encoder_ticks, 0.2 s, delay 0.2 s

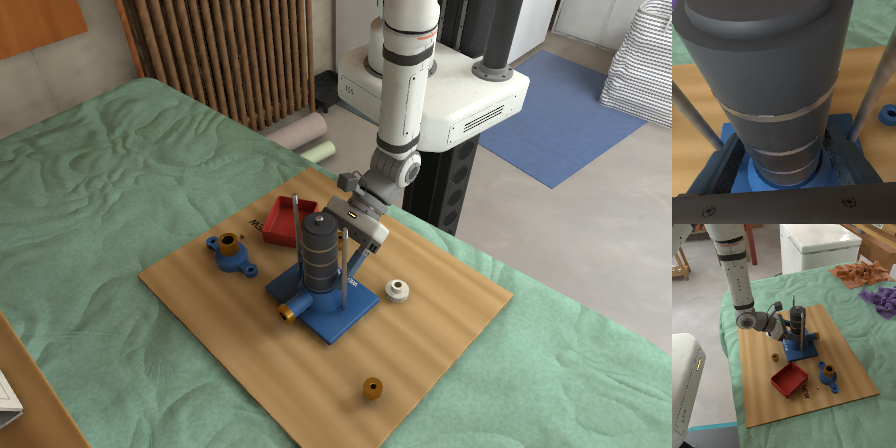R joints -46 52 129 36 -56 1, 497 289 876, 81 12 -58, 14 -99 0, 71. Torso joints 591. Camera 814 734 1538, -43 -56 -71, -79 61 0
1529,2643,3519,2463,1410,2064,71,591

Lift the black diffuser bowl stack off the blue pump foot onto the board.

1529,2642,3519,2463,1410,2064,31,591
